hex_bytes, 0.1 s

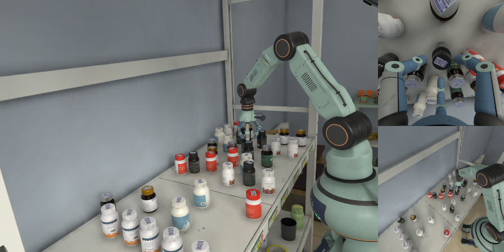R 274 472 1362, 1 100 -1, -97 0 -25, 62, tips 0 -39 146, 34 20 146, -33 19 146. Base. Camera 601, -2 27 96, 100 8 0

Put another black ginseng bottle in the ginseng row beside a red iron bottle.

8007FF859800800800A5C8008478007C07D98008407D9800800800800
